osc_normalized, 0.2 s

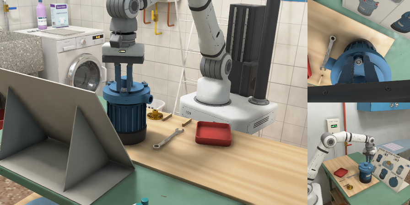R 649 95 199, 0 0 -100, 67 -74 0, 18. Base. Camera 1234 792 493, -67 -66 -35, -71 71 3

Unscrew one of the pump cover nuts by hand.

[0.000, 0.000, 0.000, 0.000, 0.000, 0.000, 1.00, 0.000, 0.000, 0.000]
